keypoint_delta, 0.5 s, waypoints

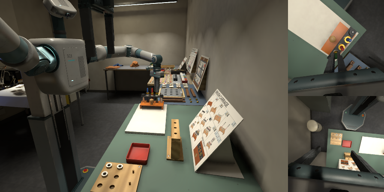R -132 16 523, 0 100 0, 20 0 98, 128. L 100 369 1300, 0 100 0, -59 0 81, 11. Base. Camera 528, -1 30 95, 100 3 0

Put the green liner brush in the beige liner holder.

R500500500 L500474501506500491494500508 B500500500
